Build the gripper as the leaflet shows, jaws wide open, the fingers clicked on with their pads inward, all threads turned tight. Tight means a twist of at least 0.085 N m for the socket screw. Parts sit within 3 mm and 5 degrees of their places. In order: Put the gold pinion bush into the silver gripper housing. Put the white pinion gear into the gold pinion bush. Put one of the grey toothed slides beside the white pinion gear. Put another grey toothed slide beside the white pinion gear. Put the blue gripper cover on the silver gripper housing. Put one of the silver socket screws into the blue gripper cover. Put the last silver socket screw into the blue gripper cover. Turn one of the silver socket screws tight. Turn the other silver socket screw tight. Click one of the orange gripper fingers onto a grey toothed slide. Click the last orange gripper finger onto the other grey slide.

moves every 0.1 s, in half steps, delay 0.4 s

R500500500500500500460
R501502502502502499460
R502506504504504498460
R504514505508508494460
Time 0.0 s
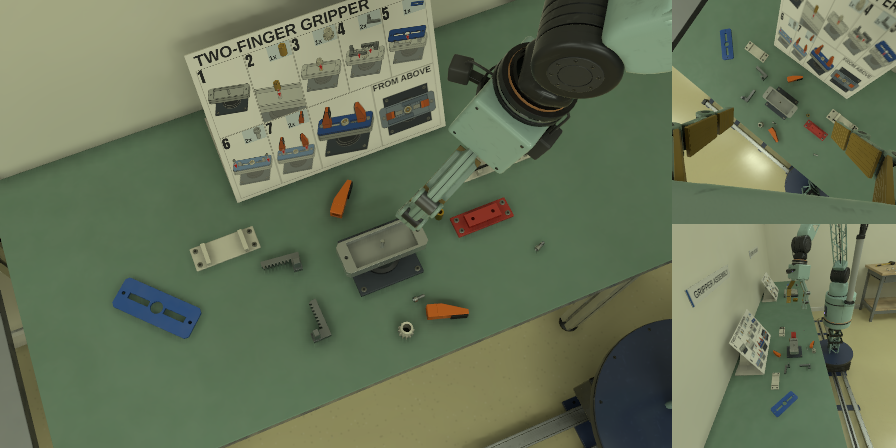C568 R538725359474597505560512579176e651573331

R504516505510508493460
R501510502509506496460
R501502502504502498460
R501500502502500499460
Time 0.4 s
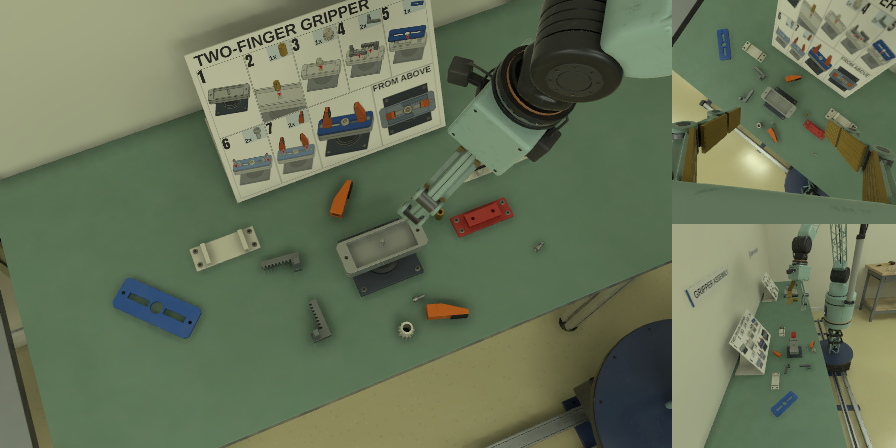C568 R538726359475597507561510578150e650573331

R501500502500500500460
R501500497500500500460
R500500500500500500465
hold
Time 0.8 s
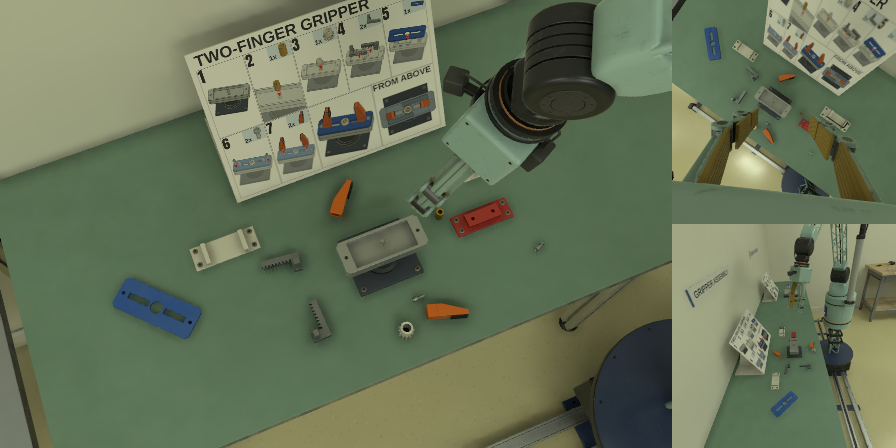C568 R538728360479597512564505576085e648574330

hold
hold
hold
hold
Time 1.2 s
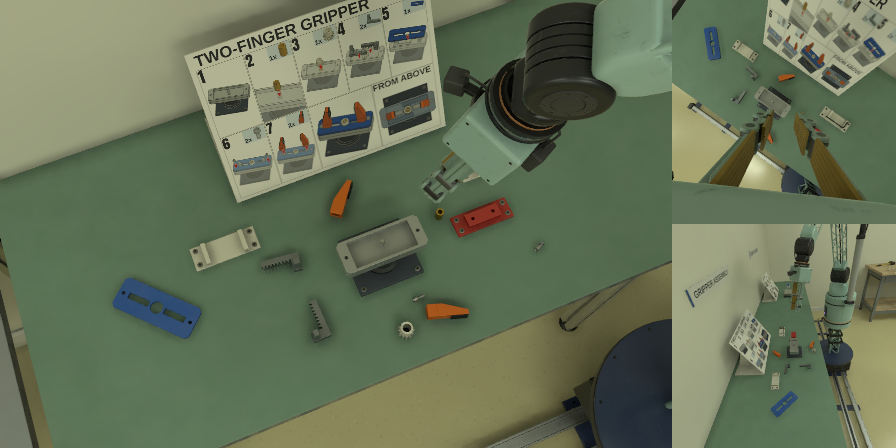C568 R538728360479597512564505576036e648574330

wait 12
R501500502
R502500504 B500500501
R504500507 B500500503
R503500510500502500500 B500500504
R504500513 B500500506
R504500518500504500500 B500500507
R505500520 B500500508
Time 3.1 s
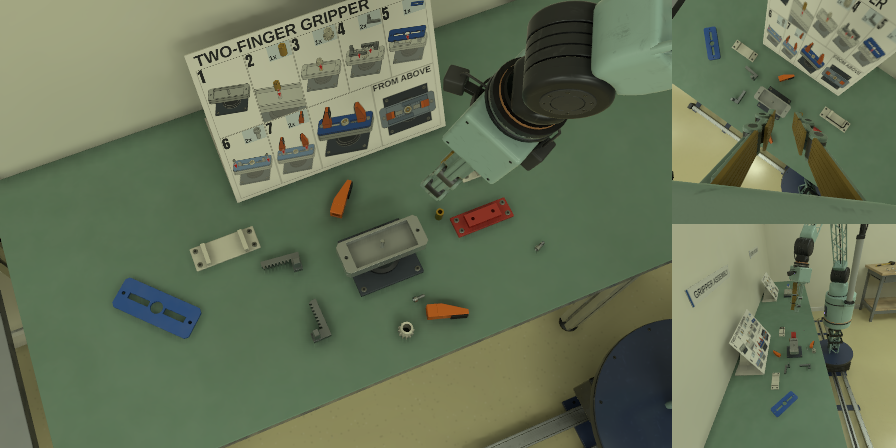C568 R538728360478597512564505577036e648574330

R507500523500504500500 B500500510
R509500527500504500500 B500500511
R510500531502506499500 B500500512
R510500535502506499500 B500500514
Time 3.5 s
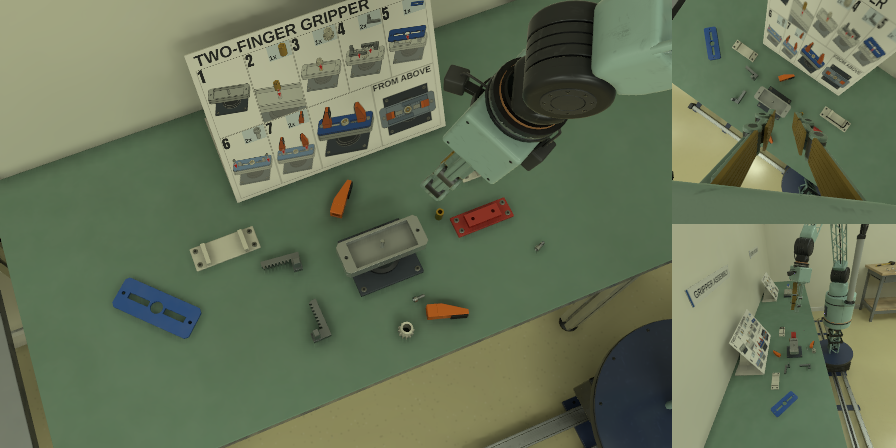C568 R538728360478597512564505576036e648574330

R511500537500506500500 B500500515
R512500539501506502500 B500500516
R511500541501506502500 B500500517
R513500545502508499500 B500500518
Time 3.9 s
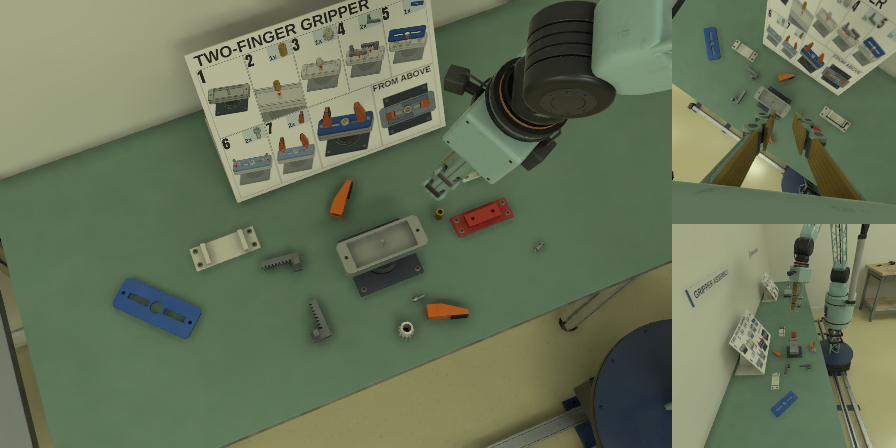C568 R539728360479597512564505576036e648574330

R515500548502508499500 B500500519
R515500548500508500500 B500500520
R516498550500508500500 B500500521
R517500554502508499500 B500500522
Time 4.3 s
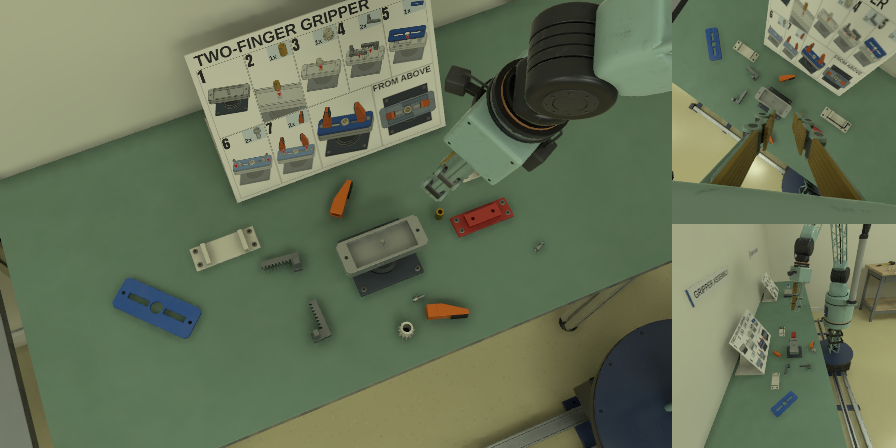C568 R538728360478597512564506577036e648574329

R517500554502510499500 B500500522
R518500556502510499500 B500500523
R517500558502510499500 B500500523
R517500558502510499500 B500500524
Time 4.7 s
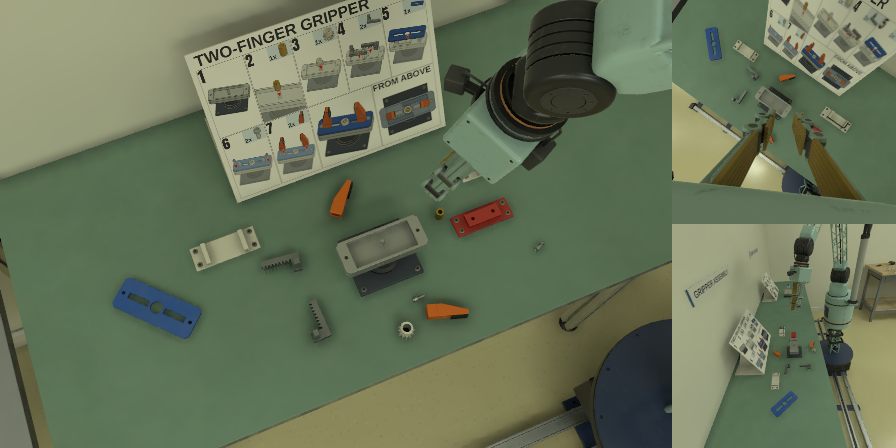C568 R538728360478597511564505577036e648573329

R518500560500510500500 B500500524
R518500560500510500500 B500500525
R521500561503510501500 B500500525
R520500559503510501500 B500500525
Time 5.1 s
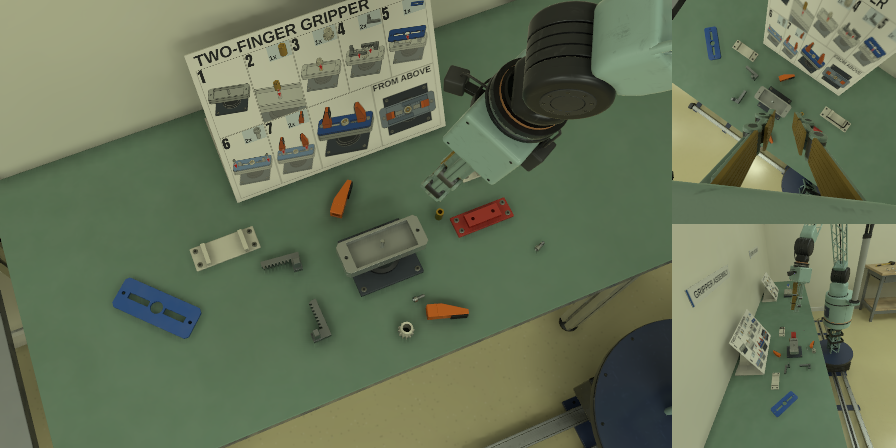C568 R538728360478597512564505576036e647573329

R519500562502510499500 B500500525
R519500562502510499500 B500500525
R519500562502510499500 B500500526
R520498559502510499500 B500500525
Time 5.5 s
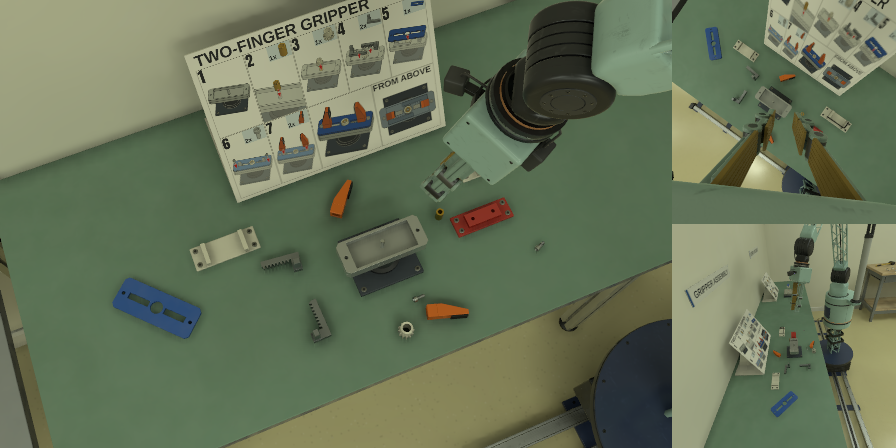C568 R538728360478597511564506577036e648573329

R518500560502510499500 B500500525
R518500560502510499500 B500500524
R517500558500510500500 B500500524
R517500558500510500500 B500500523
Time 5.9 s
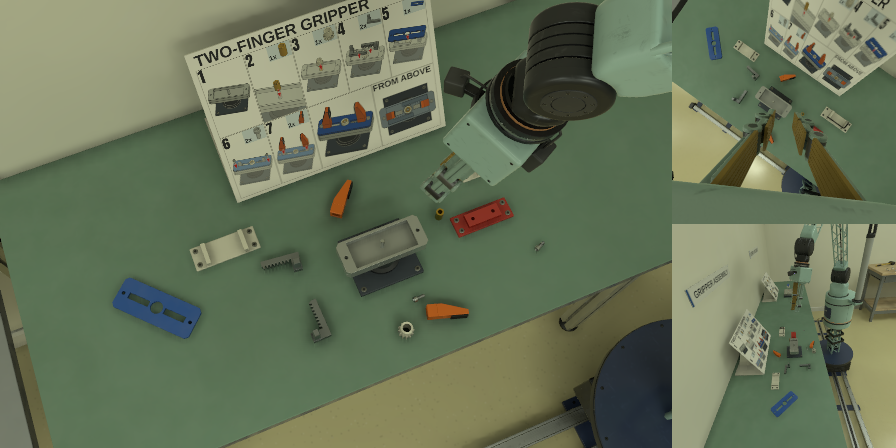C568 R538728359478597511564505577036e647573329

R518500556502510499500 B500500523
R517500554502510499500 B500500522
R516500552503508501500 B500500522
R516500550503508501500 B500500521
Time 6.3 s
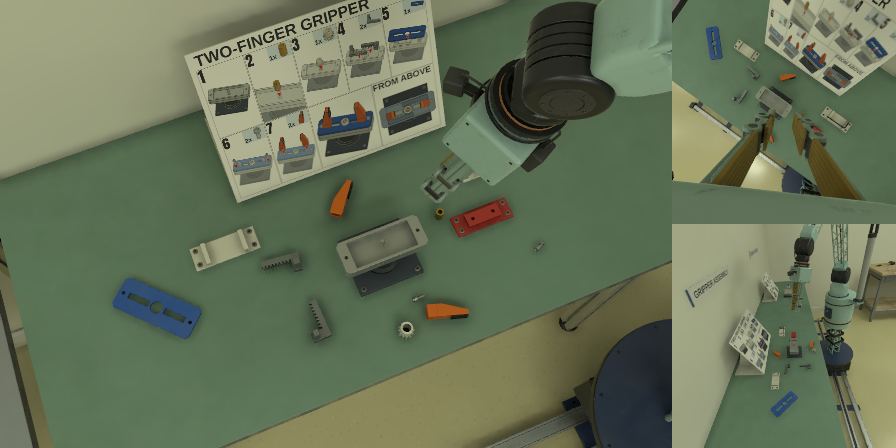C568 R538728359478597511564506577036e647573328

R514500547502508499500 B500500520
R514500547502508499500 B500500519
R513500545502508499500 B500500518
R513500540500506500500 B500500517
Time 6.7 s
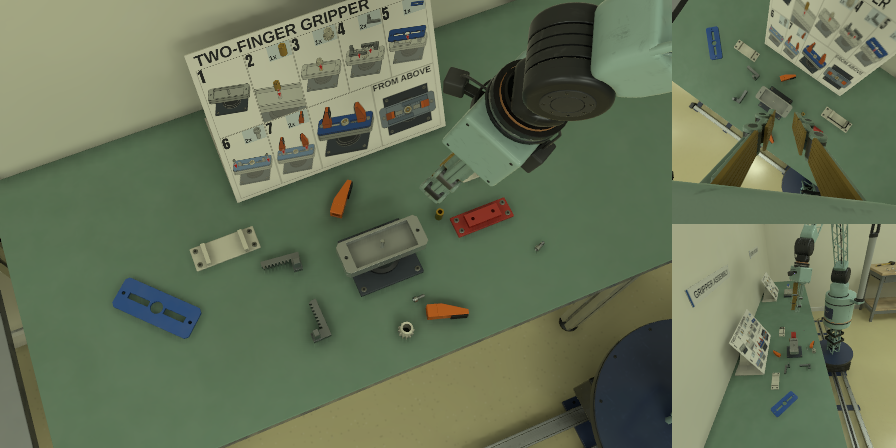C568 R538728359478597511564506577036e647573328

R511500537500506500500 B500500515
R511500537502506499500 B500500514
R509500531502506499500 B500500513
R508500530 B500500513
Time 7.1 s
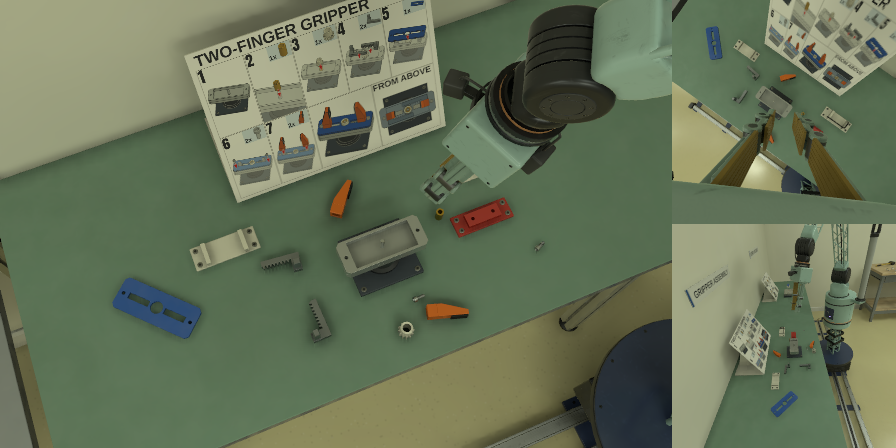C568 R538728359478597511564505577036e647573327

R507500528500504500500 B500500511
R509500522500504500500 B500500509
R507500519500504500500 B500500508
R503500516 B500500507
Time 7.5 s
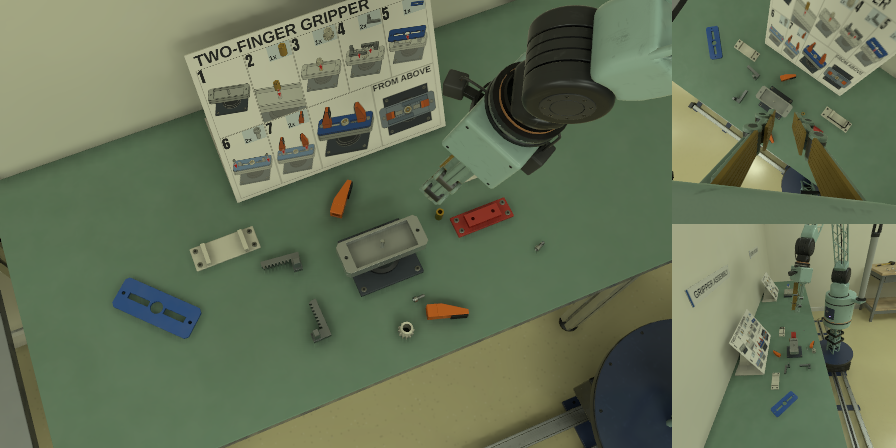C568 R538728359478597512563505577036e647573327

R502500513502502499500 B500500506
R503500510 B500500504
R503500505
R504500507500502500500
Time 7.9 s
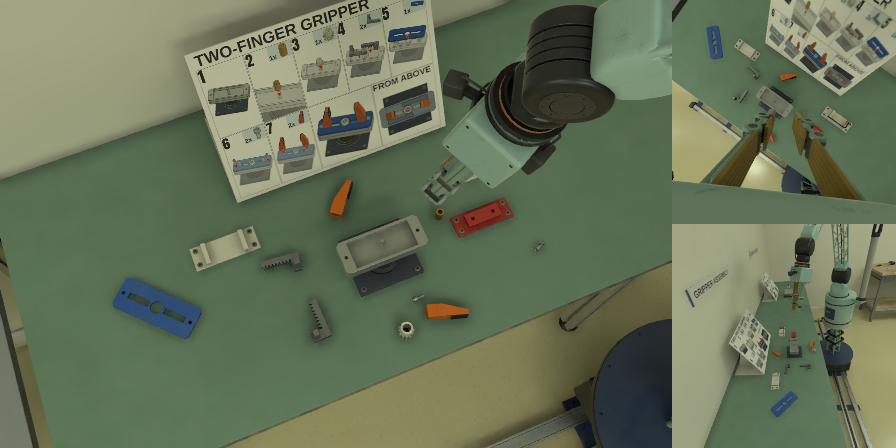C568 R538728358478597511563505577036e647573327

R501500511 B499499500
R496500506500502500500 B499498501
R493500499 B498496501
R487500495 B496495500
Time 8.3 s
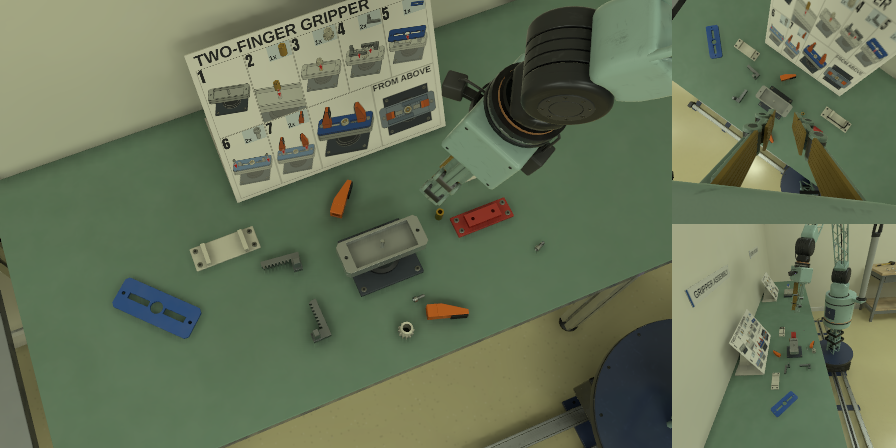C568 R538728359479597512564505577036e647573327

R486500494 B495494500
R482498491 B494492500
R478502491 B493491500
R477500489 B492490500
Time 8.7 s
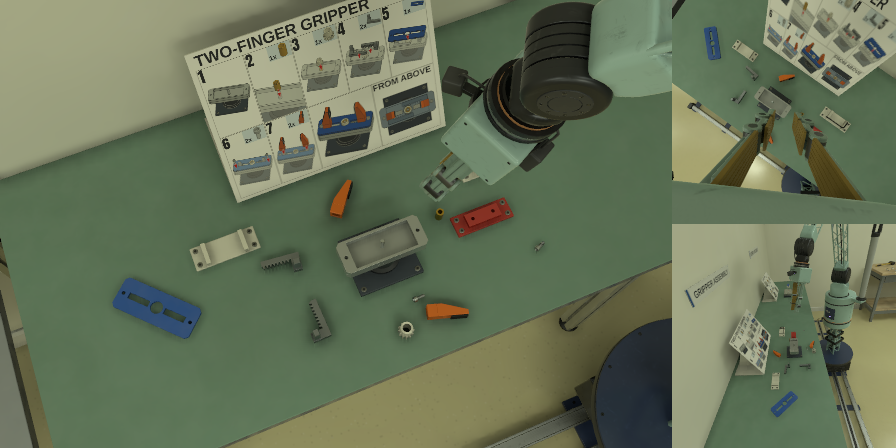C568 R538728360479597512564505577036e647573328

R475500490 B492489500
R472500489 B492488500
R471500490 B491487500
R470500488 B490487500
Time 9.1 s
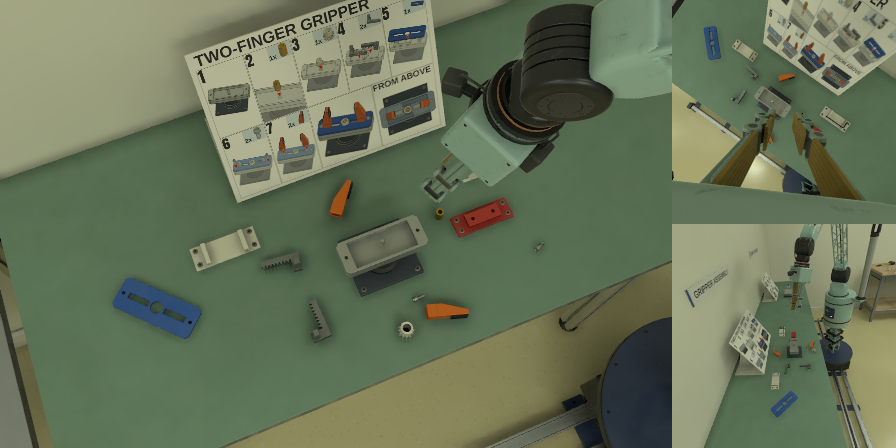C568 R538728359479597512564504577036e648574329

R469500486 B490487500
R469500486 B490487500
R468500489 B490487500
R472500487 B491487500
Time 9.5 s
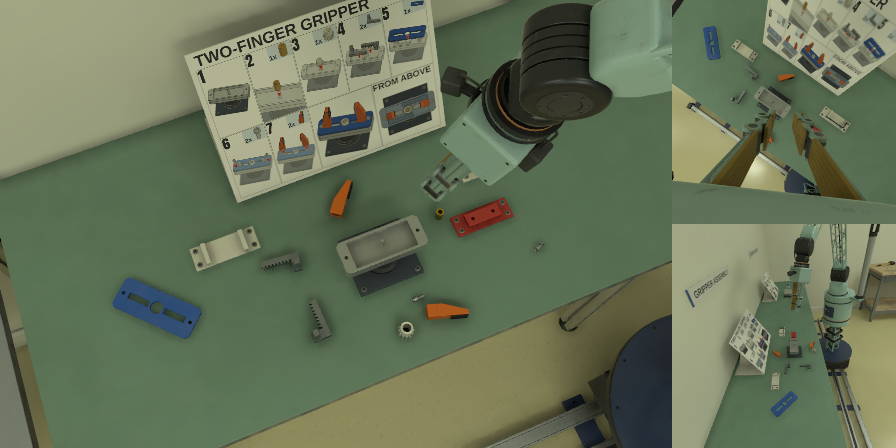C568 R538728360479597512564504576036e650577331

R472502489 B492488500
R472502489 B491489500
R477498489 B492489500
R478498491 B493490500
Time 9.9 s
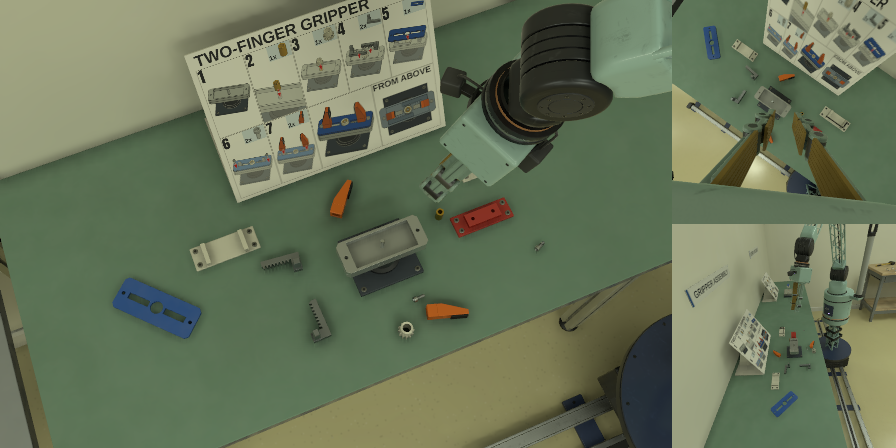C568 R538727360479597512564504576036e651579332

R479502494 B493492500
R484502490 B495493500
R487500495 B496493500
R488500497 B496495500
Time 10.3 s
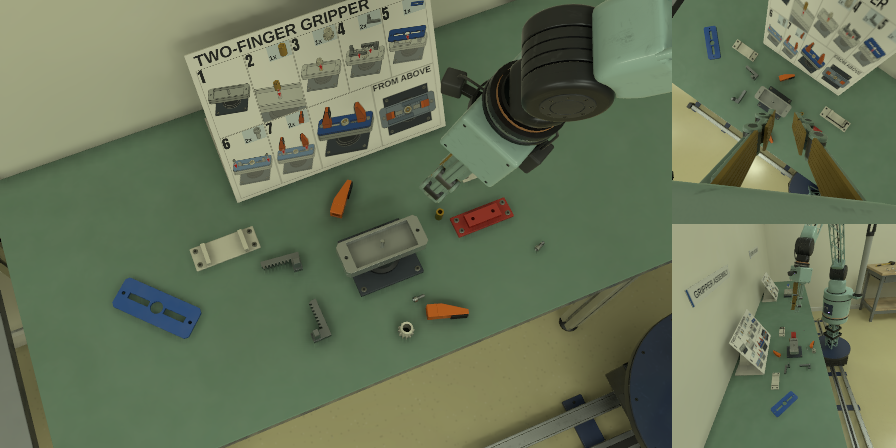C568 R538727360479597512564504577036e653581334

hold
R497500499 B499499500
hold
hold
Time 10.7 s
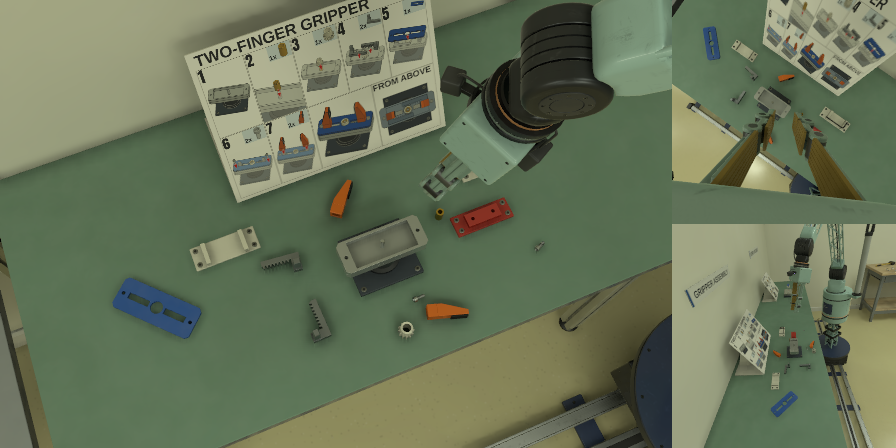C568 R538728360479597512564505577036e654582335

hold
hold
hold
R502506504504502503500
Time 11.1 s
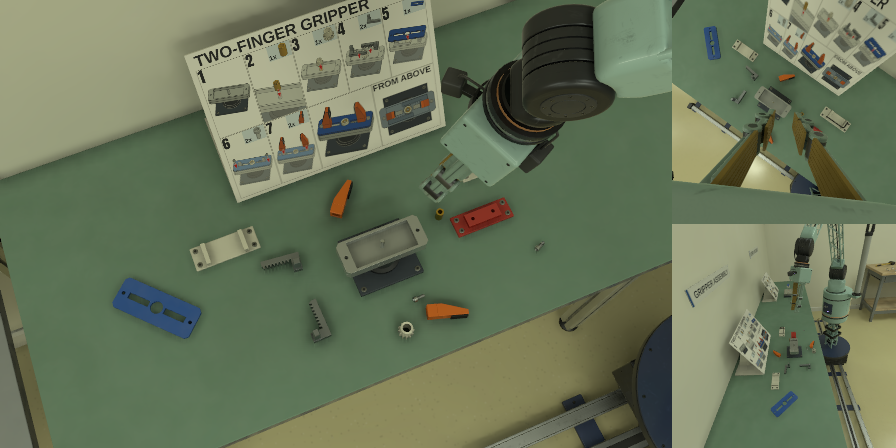C568 R538728360479597512564505577036e655582335

R504516505506504504500
R508526507510506506500
R510536511514508511500
R513544514517510512500
R513548514518512514500
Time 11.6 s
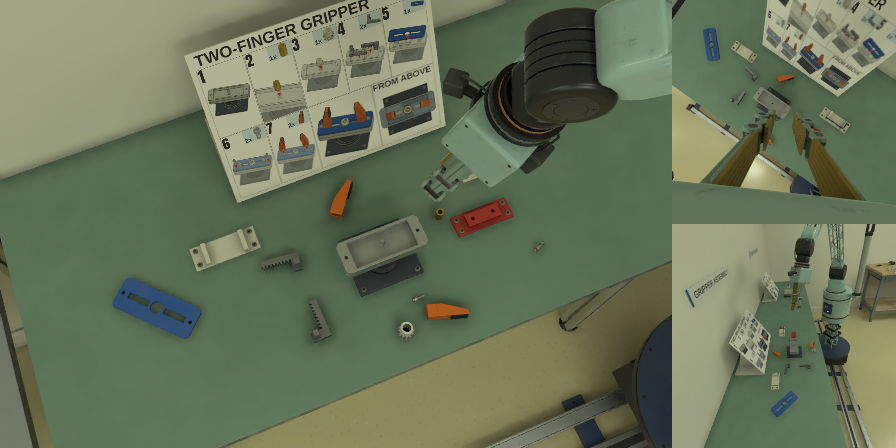C568 R539729360478596514565504576036e655582335

R511550513517510512500
R511548508514508511500
R509546509513508509500
R510546511513508509500
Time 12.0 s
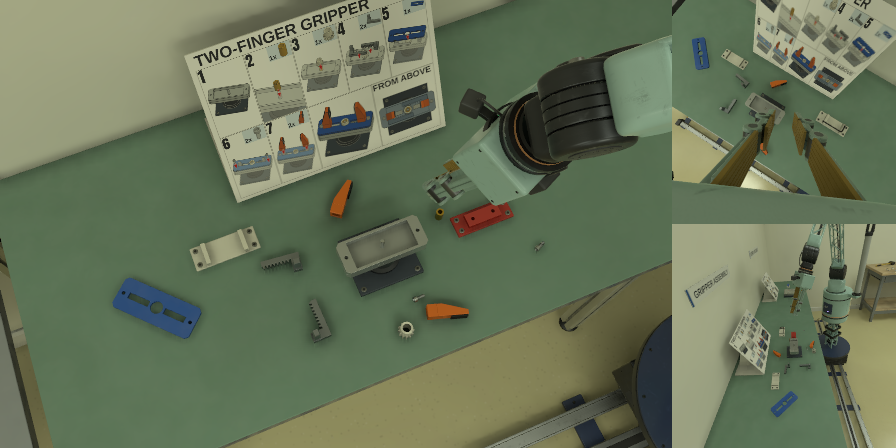C568 R541738363471592526570502571036e654583332

R509546509513508509500
R508548507513508509500
R509552509513510509500
R510556511513510509500
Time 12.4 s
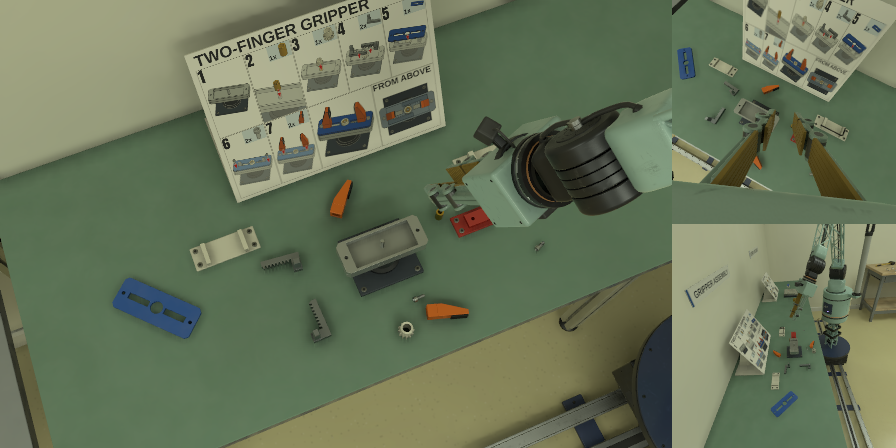C568 R543747365467588535574501568036e650585330

R511562513516510510500
R511570513519510511500
R511580513519510511500
R512586512518510514500
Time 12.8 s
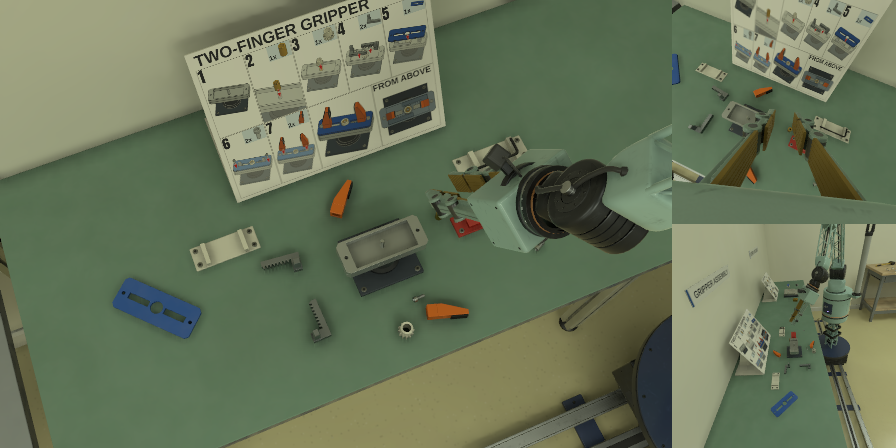C568 R545758367464582545578500563036e642590327

R511582513517510512500
R510572511516508510500
R508552507512506507500
R506534504507504505500
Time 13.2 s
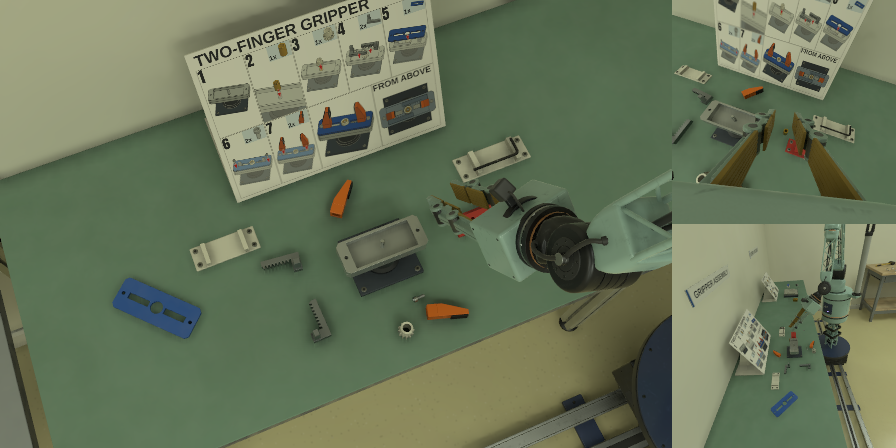C568 R547776370461572557583500556036e624605322

R504516505
hold
hold
hold
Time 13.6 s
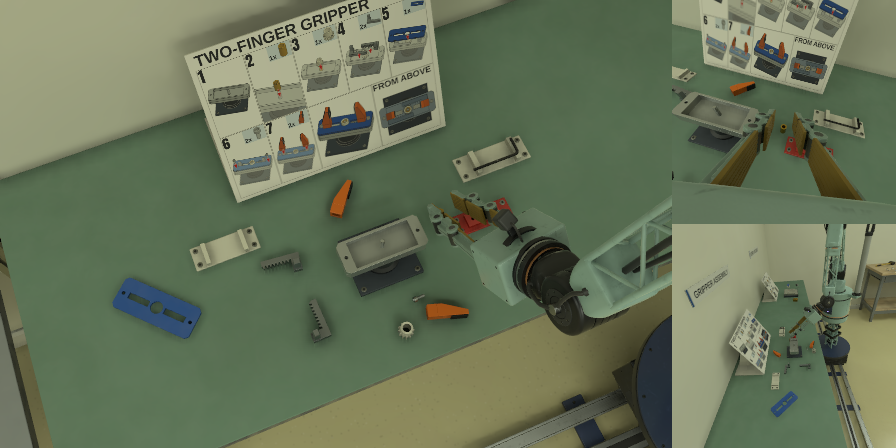C568 R549788372460565565585500552036e612619318

hold
R499508503500502500500
R496516506
R494526510
R495532512
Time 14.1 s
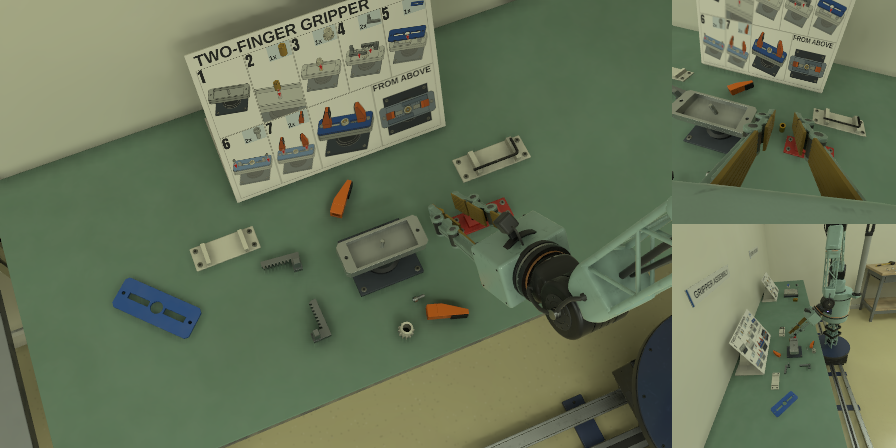C568 R549788372460564565585500552036e611619318

R493532512
R494524510
R498516505
R499510503
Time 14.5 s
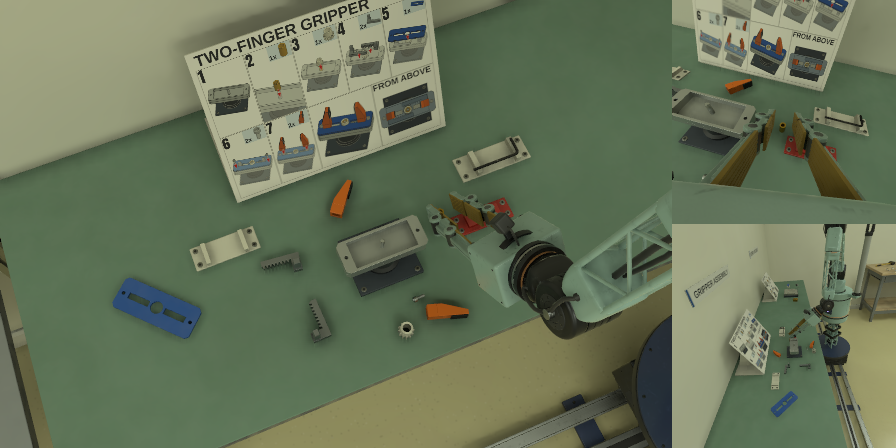C568 R548792374461564566586500551036e608624319

hold
hold
hold
R500500500500500500464
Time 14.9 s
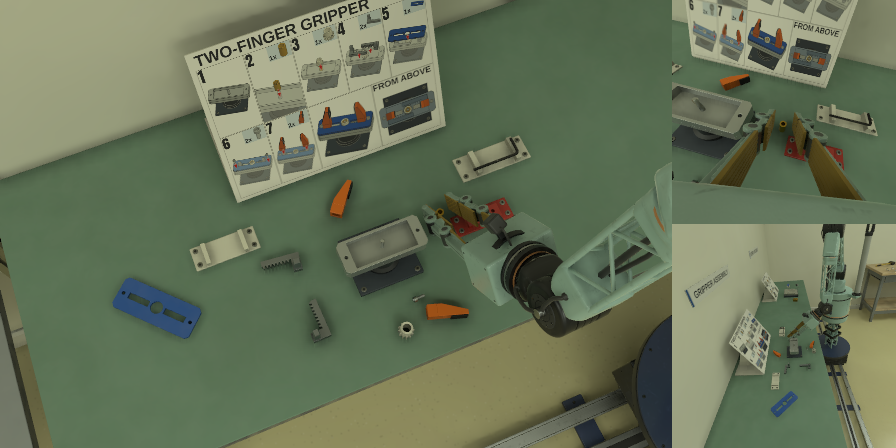C568 R547797375461564566586500551036e605627320

hold
hold
hold
hold
hold
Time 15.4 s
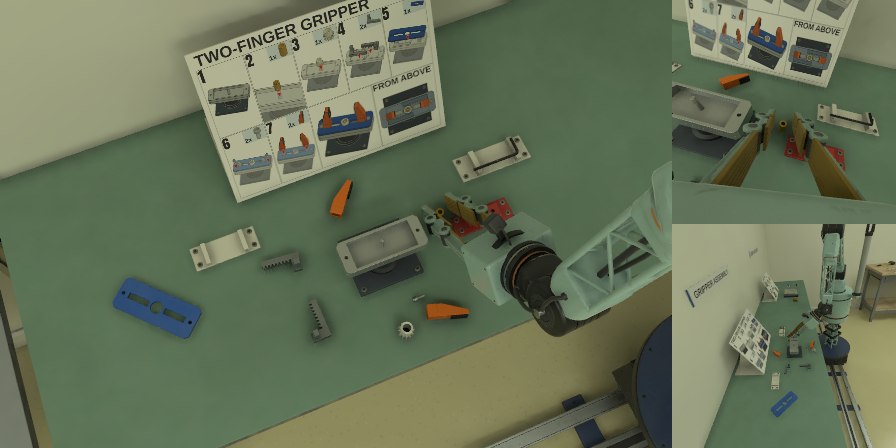C568 R547798376461564566586500551035e605628321

R500496500
R499490498
R496476495500498500500
R489458492500496500500
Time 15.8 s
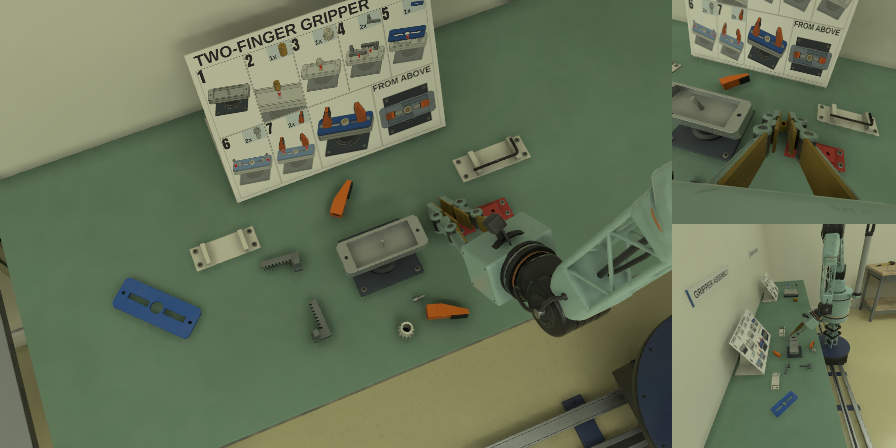C568 R547798376461564566586500551013e605628321

R482440486499494498500
R472424480499490498500
R462418472500484500500
R449418465500480500500
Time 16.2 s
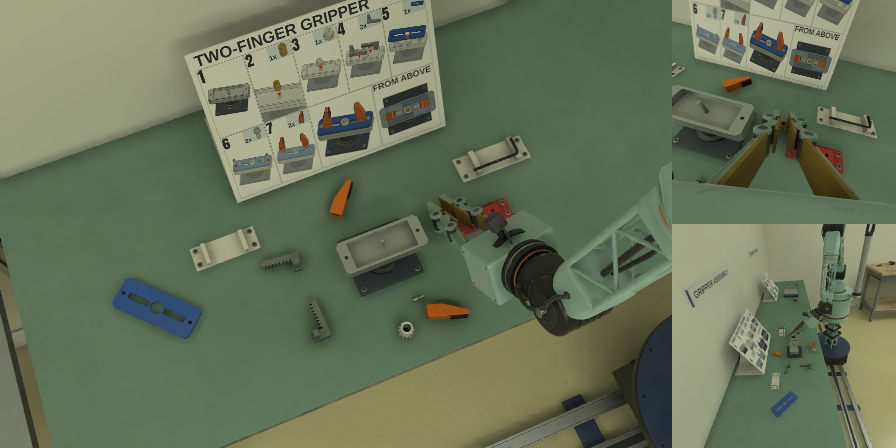C568 R546793375459564565585500553013e608623320

R440436458500476500500
R432458453501472502500
R434484452499472503500
R441508457499474503500
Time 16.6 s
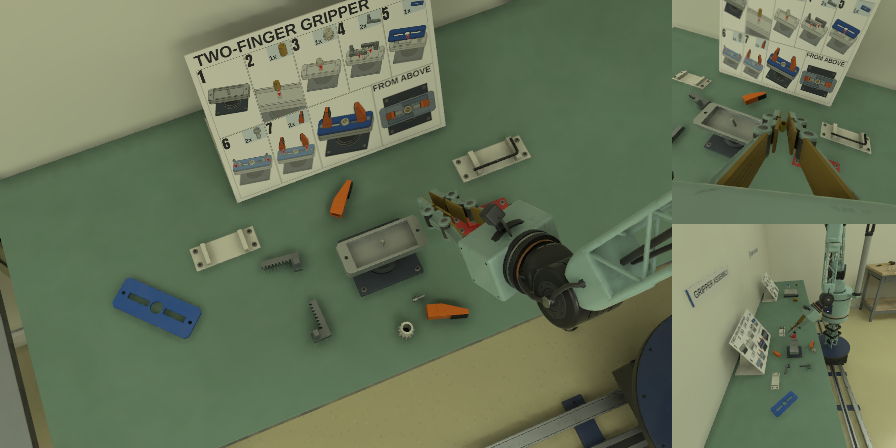C568 R540778370455565561580499560013e616614319

R456520468499478503500
R472524478499484503500
R486518489
R494510496
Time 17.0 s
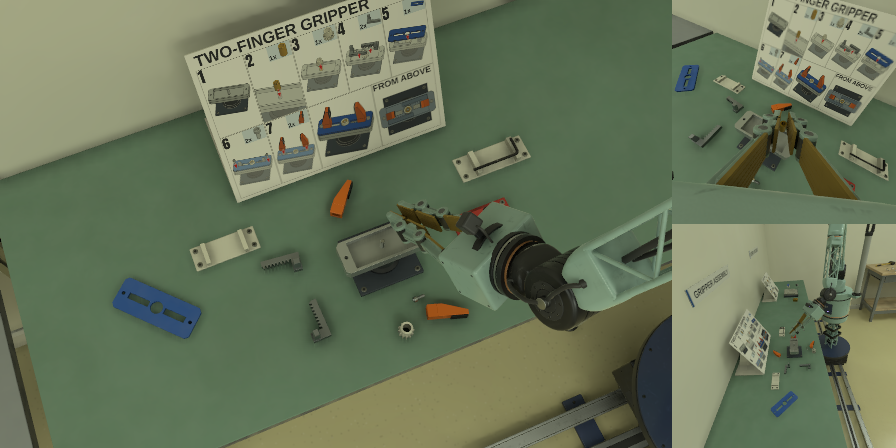C568 R526770360445565553569499573013e621608318

R500504500498498501500
hold
hold
hold
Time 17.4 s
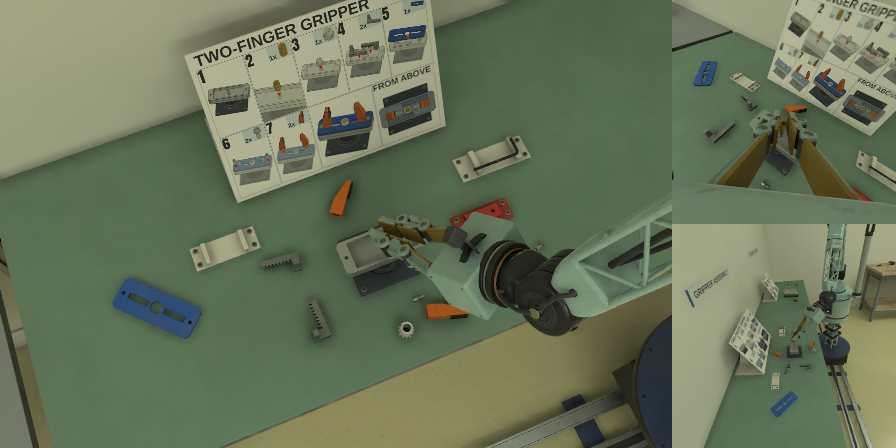C568 R521775356440564548562499578013e618612318

R500502500
R499508503
R499510503
R499510503
R500508500
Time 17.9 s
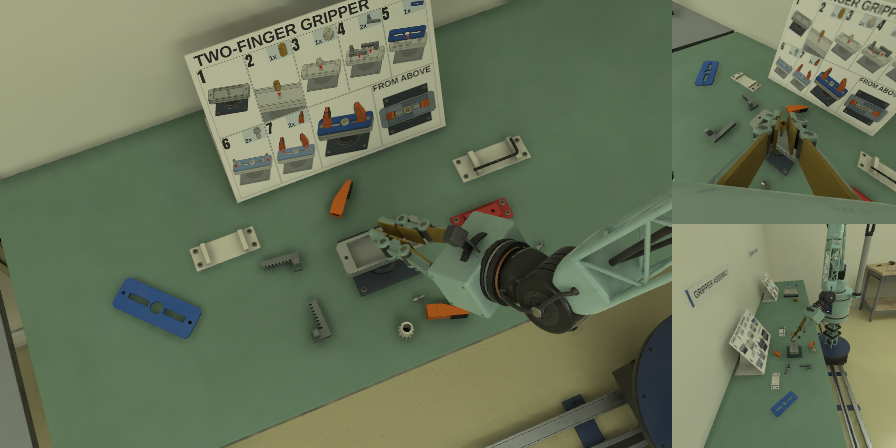C568 R521775356440564547561500579013e618612318

R500510500
R500510500
R500512500
R500510500
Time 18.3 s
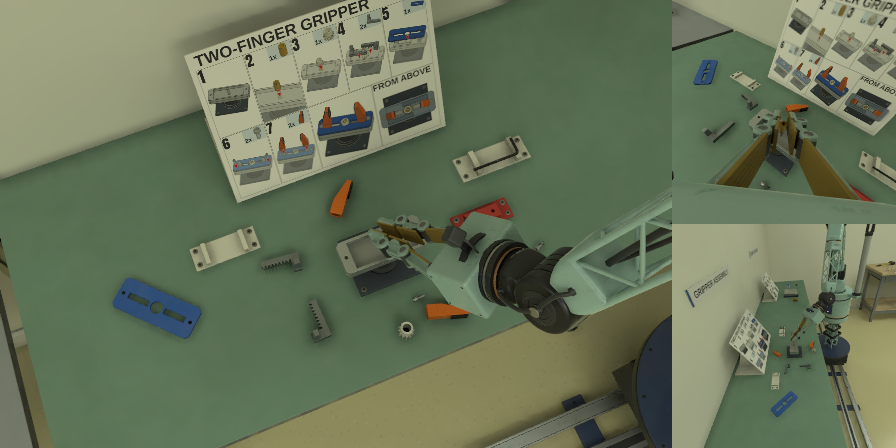C568 R521776357440564547561500579013e617613318

R500510500
R500510500
R500510500
R500510500
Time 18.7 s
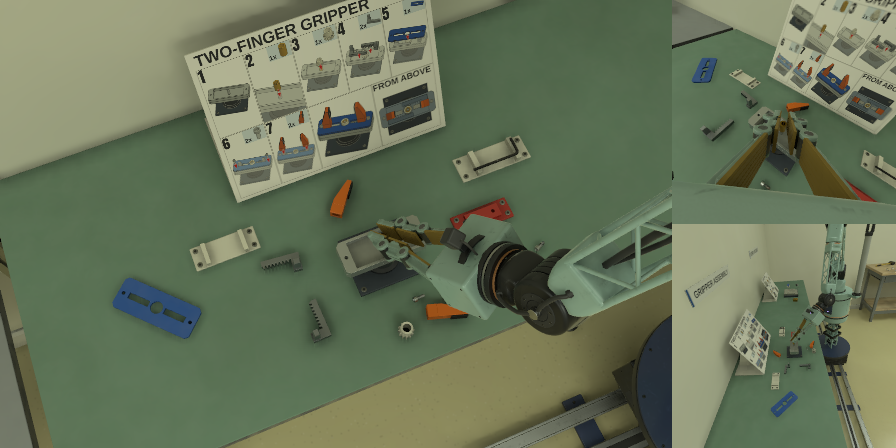C568 R521779356440564547561500579013e615615318

R500510500
R500510500
R500510500
R500508500
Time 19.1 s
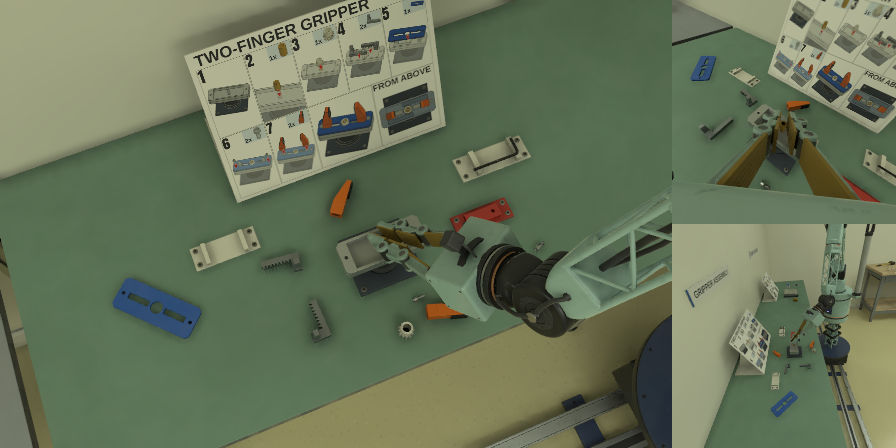C568 R521781356440564547561500579013e614616318

hold
hold
R500502500500500500510
hold
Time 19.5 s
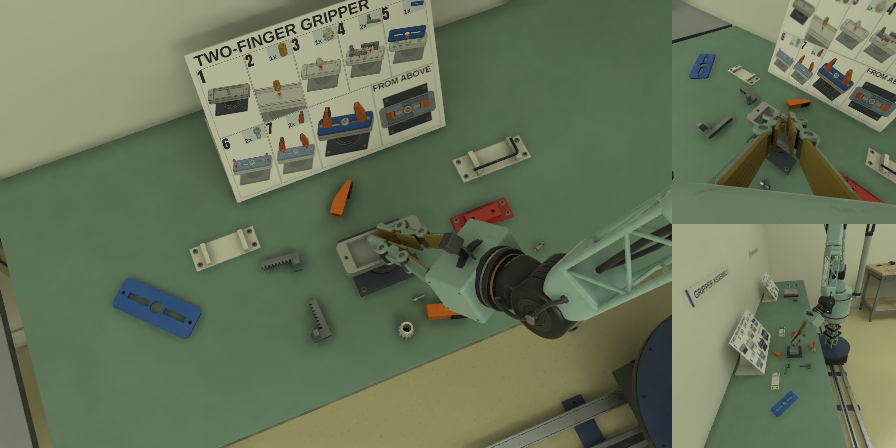C568 R521783356440564547561500579013e613618318

hold
hold
R500498500
R502494499
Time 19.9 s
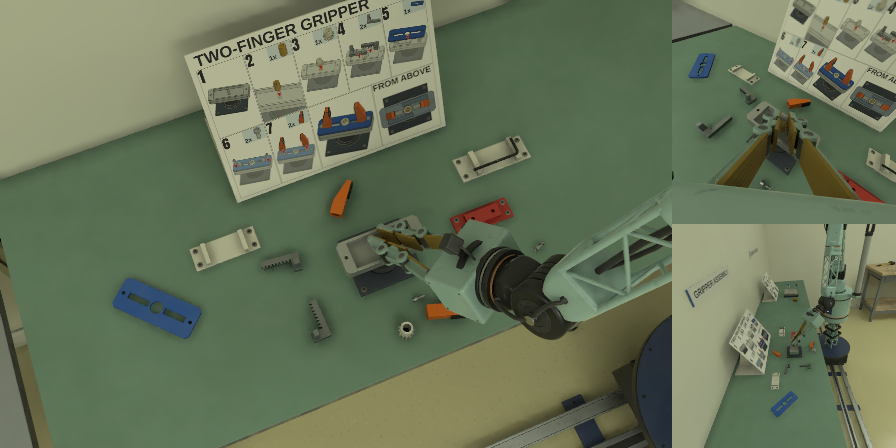C568 R521783356440564547561500579019e612618318

R506486495
R510476484500502500500
R513468472500506500520
R517466452500508500500
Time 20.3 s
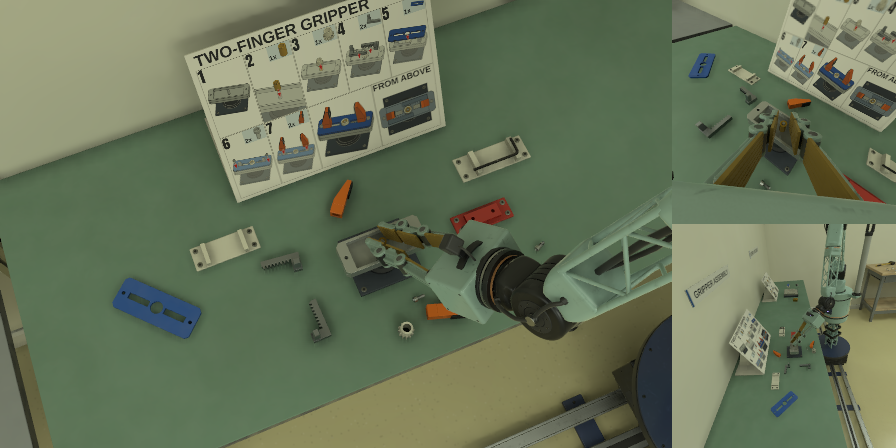C568 R521783356439564547561500579023e612618318

R521470434500510500500
R527486418502514499500
R527508409502516499500
R527532409502514499500
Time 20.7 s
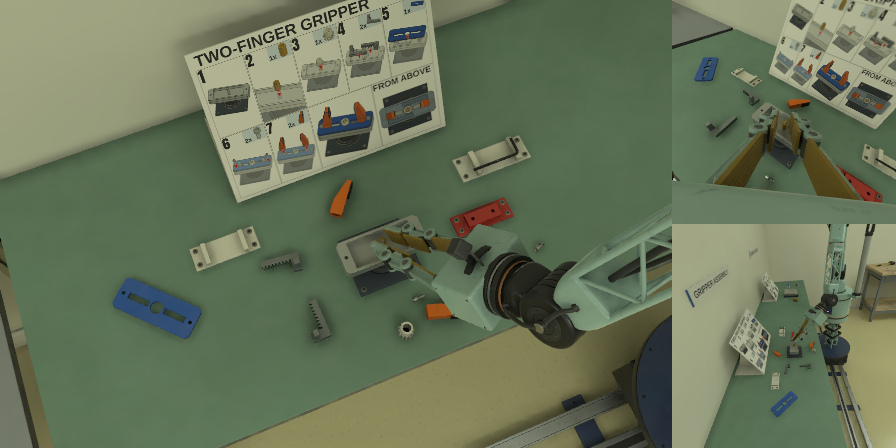C568 R524777350441564549564500577024e617613313

R525548419502514499500
R520556432502512499500
R515550448500508500500
R509538469500504500500
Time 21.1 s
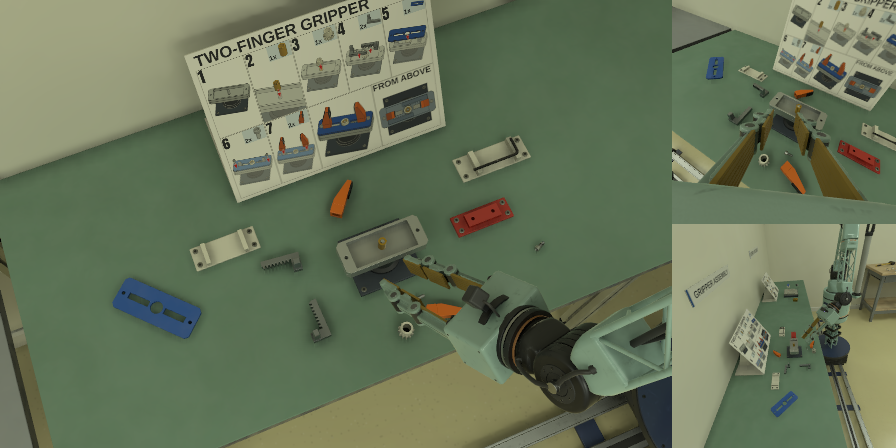C568 R529777332445564554571500571043e619614296

R506524484
R501510493
R501502497
hold
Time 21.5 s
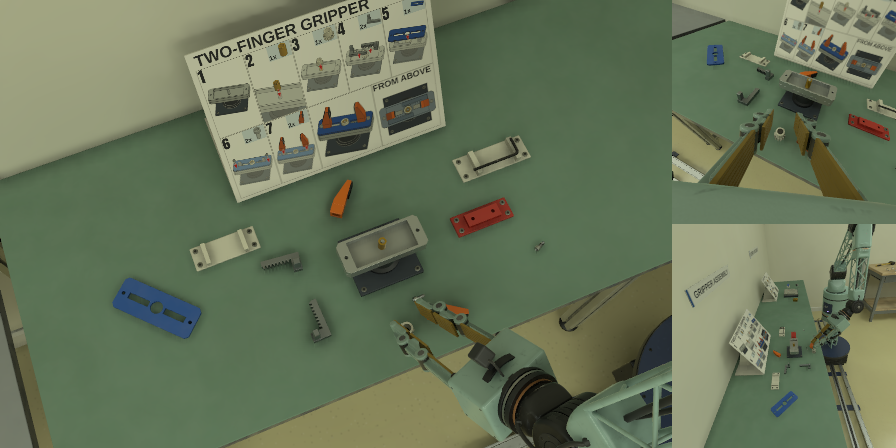C568 R533787321449563558575500566043e615622285

hold
R501500502500502500500
hold
hold
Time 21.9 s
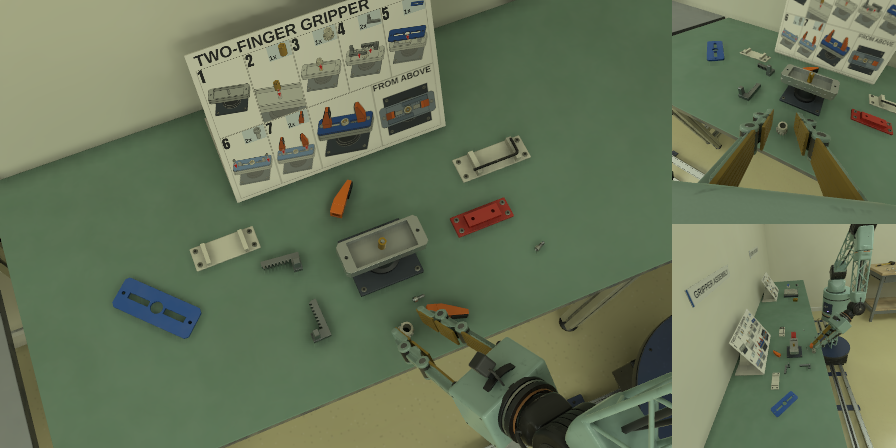C568 R533789320449563558575500566043e614624283

R497506504
R495514504
R493526508
R493530508
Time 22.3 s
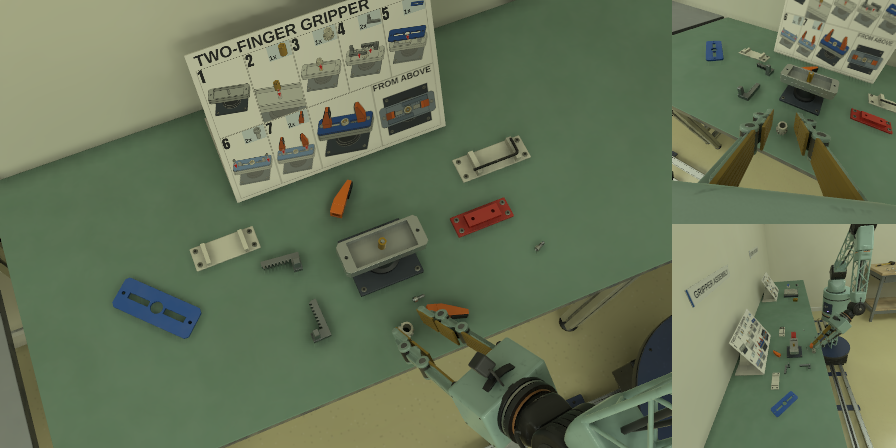C568 R533789320450563559576500565043e614624283

R493528508
R495522507
R495514504
R497508504
